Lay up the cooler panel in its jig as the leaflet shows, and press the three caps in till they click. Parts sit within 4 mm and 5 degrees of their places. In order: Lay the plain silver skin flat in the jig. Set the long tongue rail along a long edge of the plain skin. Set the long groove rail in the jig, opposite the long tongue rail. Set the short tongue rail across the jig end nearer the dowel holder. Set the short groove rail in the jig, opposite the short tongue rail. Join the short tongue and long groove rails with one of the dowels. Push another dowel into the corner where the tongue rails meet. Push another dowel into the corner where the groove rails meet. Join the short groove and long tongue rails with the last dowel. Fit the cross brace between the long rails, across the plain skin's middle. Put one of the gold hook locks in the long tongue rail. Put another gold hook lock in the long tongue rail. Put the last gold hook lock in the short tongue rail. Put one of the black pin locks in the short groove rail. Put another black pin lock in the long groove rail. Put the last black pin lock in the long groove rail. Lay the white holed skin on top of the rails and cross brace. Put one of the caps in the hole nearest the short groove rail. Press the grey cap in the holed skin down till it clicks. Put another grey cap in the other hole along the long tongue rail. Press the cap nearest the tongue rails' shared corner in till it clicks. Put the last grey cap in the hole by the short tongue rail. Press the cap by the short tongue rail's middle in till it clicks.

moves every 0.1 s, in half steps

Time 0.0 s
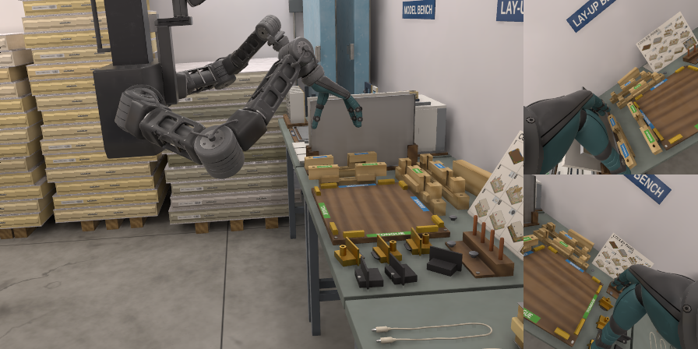C517 R551578603500600500600500506096t515488623i521606624m504606625r487607622e475578546 L536564727499600500400499496096t515512623i521394624m504394625r487393622e460559787

hold
R500496500 L500494500
R500482500e500482500 L500482500e500482500
R500466500e500464500 L500466500e500466500
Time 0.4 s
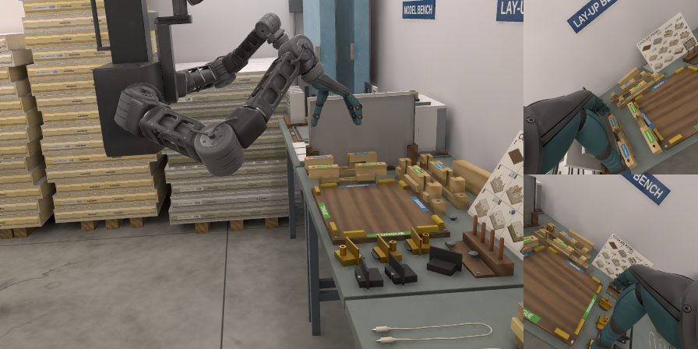C517 R551575603500600500600500506096t515488623i521606624m504606625r487607622e475577546 L535561727499600500400499496096t515512623i521394624m504394625r487393622e460558787

R502452499e500454500 L500454500e500456500
R500448500e503452503 L500448500e504452498
R500450500e503454501 L500450500e502452499
R500458500e501460502 L500458500e502458499
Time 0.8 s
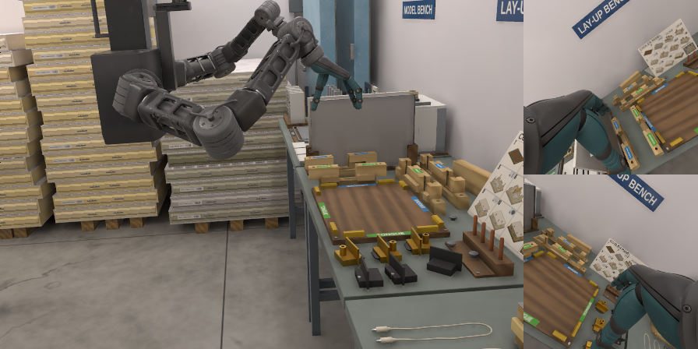C517 R551564603500600500600500506096t515488623i521606624m504606625r487607622e476567546 L535550728499600500400499496096t515512623i521394624m504394625r487393622e460548787

R500460500e500460500 L500460500e500460500
R500460500e500460500 L500460500e500460500
R500470500e497464497 L500470500e496464502
R500486500e495478498 L500486500e497478503
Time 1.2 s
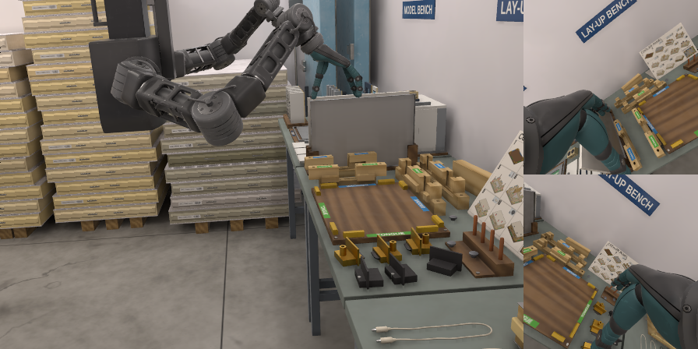C517 R551557603500600500600500506096t515488623i521606624m504606625r487607622e475558546 L536543727499600500400499496096t515512623i521394624m504394625r487393622e460539787

hold
hold
hold
hold
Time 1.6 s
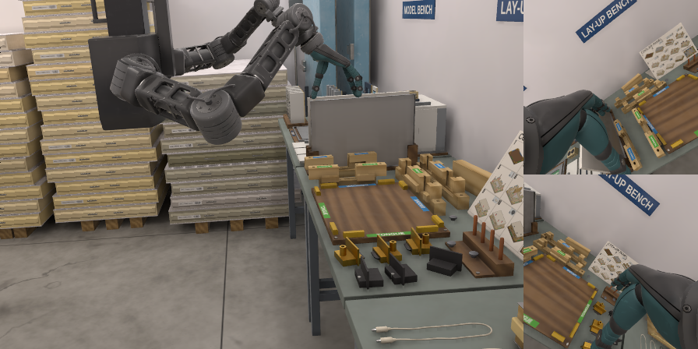C517 R551557603500600500600500506096t515488623i521606624m504606625r487607622e475557546 L535543727499600500400499496096t515512623i521394624m504394625r487393622e459538788

hold
B501500494
B502500483
B503500471
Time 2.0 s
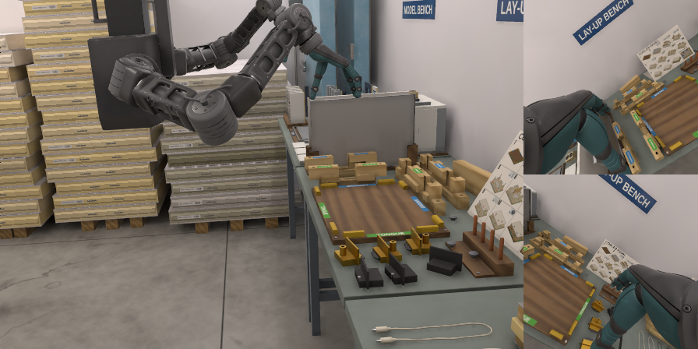C517 R549557599500600500600500502096t515488623i521606624m504606625r487607622e473557544 L538543723499600500400499499096t515512623i521394624m504394625r487393622e463538786

B505500459
B507500448
B508501439
R500500500 B509501432
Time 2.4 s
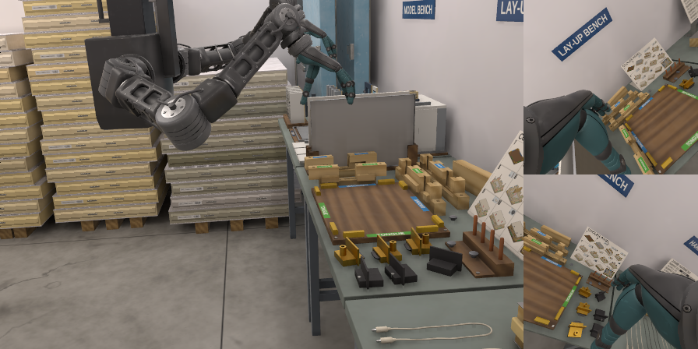C517 R542557579500600500599500488096t515488623i521606624m504606625r487607622e457557535 L548543704499600500401499513096t515512623i521394624m504394625r487393622e484538776

B509501427
B509502424
B509503423
B509503425
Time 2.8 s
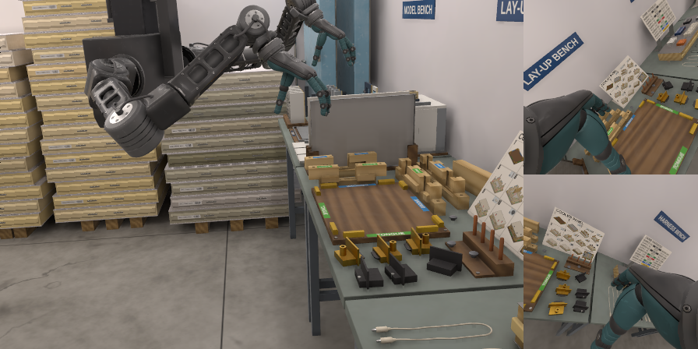C517 R521557548500600500593500464096t515488623i521606624m504606625r487607622e432557527 L559543667499600501407499538096t515512623i521394624m504394625r487393622e512538756

B509503430
B508504436
B506504444
B505503453
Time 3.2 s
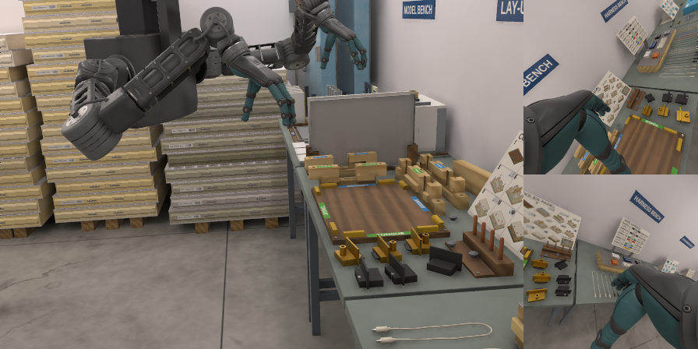C517 R502557529500600500585500447096t515488623i521606624m504606625r487607622e409557526 L561543639500600501416499554096t515512623i521394624m504394625r487393622e532538734

B504502464
B502501476
B501501489
hold
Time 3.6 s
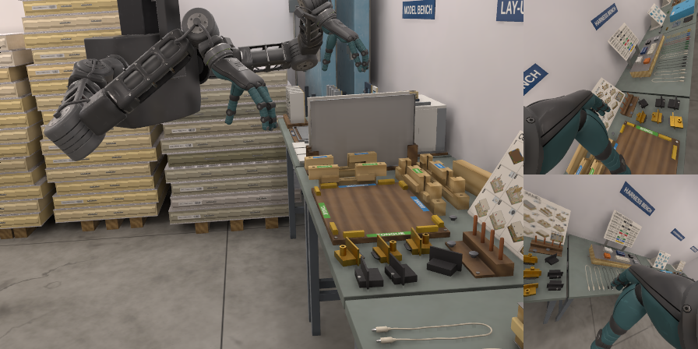C517 R494557524500600500581500442096t515488623i521606624m504606625r487607622e399557526 L560543630500600501419499559096t515512623i521394624m504394625r487393622e539538724

hold
hold
hold
hold
